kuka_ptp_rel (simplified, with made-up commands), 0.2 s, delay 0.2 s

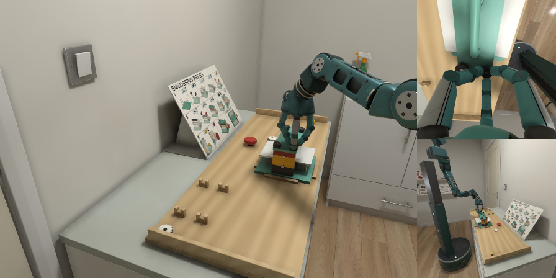R joints 78 18 83 16 -64 155, 200 -450 144, -1 0 -100, -57 82 1, 16, tips 0 -16 152, 14 8 152, -15 8 153. Torso joints 840. Base. Camera 569 314 528, -13 -90 -42, -99 14 -1

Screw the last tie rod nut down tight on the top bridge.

PTP_REL {A1 2.25, A2 1.26, A3 -1.17, A4 11.01, A5 -4.11, A6 -17.62}
GRIP(15.1)
